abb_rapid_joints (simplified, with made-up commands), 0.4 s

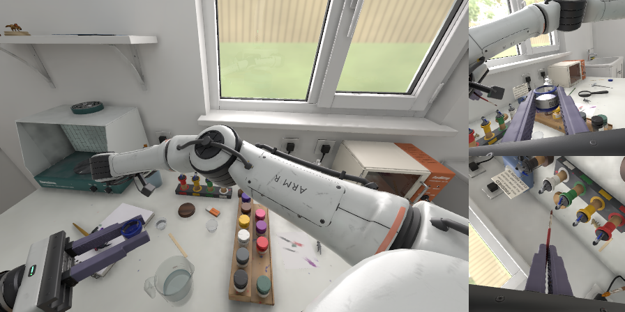R joints 92 -10 -124 37 -119 96 -112, 676 -201 216, 38 -81 -45, 50 59 -64, 5. L joints 34 41 -45 102 -45 49 -80, 430 -11 252, 0 -100 0, -100 0 0, 36. Torso joints 334. Base. Head -35 34. Camera 143 -51 582, 68 -47 -56, -57 -82 0
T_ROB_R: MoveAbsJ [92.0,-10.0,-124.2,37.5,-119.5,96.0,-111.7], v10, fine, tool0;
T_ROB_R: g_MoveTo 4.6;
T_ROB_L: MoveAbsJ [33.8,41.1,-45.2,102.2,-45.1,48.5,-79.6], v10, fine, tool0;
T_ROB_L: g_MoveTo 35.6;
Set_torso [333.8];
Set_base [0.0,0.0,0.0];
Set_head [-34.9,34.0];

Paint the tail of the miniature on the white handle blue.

T_ROB_R: MoveAbsJ [105.1,4.1,-114.1,68.6,-116.9,98.8,-110.1], v400, fine, tool0;
T_ROB_R: g_MoveTo 0.0;
T_ROB_L: MoveAbsJ [33.7,41.1,-45.3,102.1,-45.1,48.5,-79.7], v10, fine, tool0;
T_ROB_L: g_MoveTo 0.2;
Set_torso [334.9];
Set_base [-0.1,0.0,0.0];
